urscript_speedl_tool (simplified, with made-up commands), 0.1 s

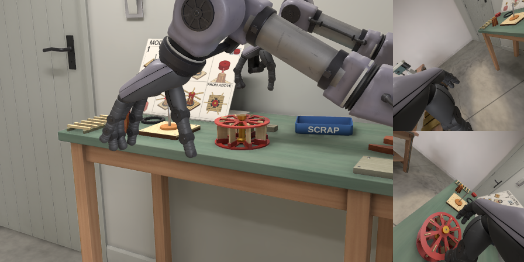R 151 208 1261, 0 100 1, -86 -1 50, 70, tips 14 5 124, 25 91 125, 5 88 125, -11 40 66, -27 38 59. L -65 201 694, 0 100 0, 85 0 -53, 96, tips 15 12 123, 26 -106 124, 5 -106 125, -16 -106 122, -40 -102 103. Base. Camera 1190, -1 25 97, 100 3 0

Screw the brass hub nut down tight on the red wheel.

right: speedl(in_tool([-0.004, -0.001, -0.004, 0.00, 0.00, 0.00]), a=5)
right: rq_move(66)
right: set_thumb([0.000, 0.000, 0.000])
right: set_index([0.004, -0.015, 0.000])
right: set_middle([0.000, 0.000, 0.000])
right: set_ring([0.000, 0.000, 0.000])
right: set_little([0.000, 0.000, 0.000])
left: speedl(in_tool([0.000, 0.000, 0.000, 0.00, 0.00, 0.00]), a=5)
left: rq_move(0)
left: set_thumb([0.000, 0.000, 0.000])
left: set_index([0.000, 0.000, 0.000])
left: set_middle([0.000, 0.000, 0.000])
left: set_ring([0.000, 0.000, 0.000])
left: set_little([0.000, 0.000, 0.000])
set_base([0.000, 0.000, 0.00])
